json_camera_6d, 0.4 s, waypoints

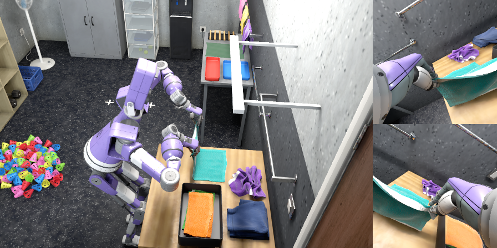R 45 161 1919, 15 66 73, 98 -2 -19, 0, tips 15 37 125, 22 52 126, 4 50 125, -12 47 122. L 71 -1 2079, 12 84 53, -99 5 15, 0, tips 15 -41 124, 22 -51 126, 4 -47 125, -12 -47 121. Base. Camera 2391, 2 -75 -66
{"right": {"position": [0.045, 0.161, 1.919], "rotation": [0.110, -0.748, 0.655, 0.982, -0.020, -0.189], "gripper": 0.000, "thumb": [0.015, 0.037, 0.125], "index": [0.022, 0.052, 0.126], "middle": [0.004, 0.050, 0.125], "ring": [-0.012, 0.047, 0.122]}, "left": {"position": [0.071, -0.001, 2.079], "rotation": [-0.104, 0.544, -0.833, -0.987, 0.048, 0.155], "gripper": 0.000, "thumb": [0.015, -0.041, 0.124], "index": [0.022, -0.051, 0.126], "middle": [0.004, -0.047, 0.125], "ring": [-0.012, -0.047, 0.121]}, "base": [0.000, 0.000, 0.000]}

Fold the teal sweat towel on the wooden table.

{"right": {"position": [0.012, 0.190, 1.949], "rotation": [0.109, -0.740, 0.664, 0.994, 0.083, -0.070], "gripper": 0.000, "thumb": [0.020, 0.075, 0.105], "index": [0.018, 0.028, 0.115], "middle": [0.005, 0.041, 0.120], "ring": [-0.012, 0.047, 0.122]}, "left": {"position": [0.037, 0.027, 2.108], "rotation": [-0.103, 0.555, -0.826, -0.994, -0.079, 0.071], "gripper": 0.000, "thumb": [0.020, -0.077, 0.104], "index": [0.018, -0.027, 0.114], "middle": [0.005, -0.038, 0.119], "ring": [-0.012, -0.047, 0.121]}, "base": [0.000, 0.000, 0.000]}
